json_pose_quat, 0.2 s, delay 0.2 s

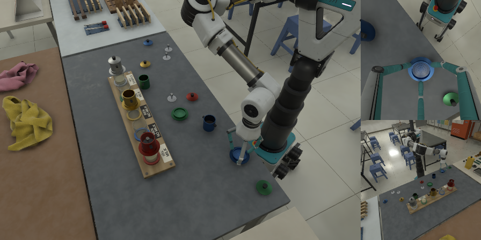R 487 8 23, 0 0 -100, 6 100 0, 63, tips 0 -38 200, 33 19 199, -33 19 199. Base. Camera 998 184 860, -44 -44 -78, -69 73 -2
{"arm": {"position": [0.487, 0.008, 0.023], "rotation": [0.000, 0.028, 1.000, 0.000], "gripper": 0.063, "thumb": [0.000, -0.038, 0.200], "index": [0.033, 0.019, 0.199], "middle": [-0.033, 0.019, 0.199]}, "base": [0.000, 0.000, 0.000]}

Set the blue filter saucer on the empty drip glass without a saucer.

{"arm": {"position": [0.487, 0.008, 0.020], "rotation": [0.001, 0.028, 1.000, 0.000], "gripper": 0.039, "thumb": [0.000, -0.024, 0.198], "index": [0.017, 0.010, 0.196], "middle": [-0.017, 0.009, 0.196]}}
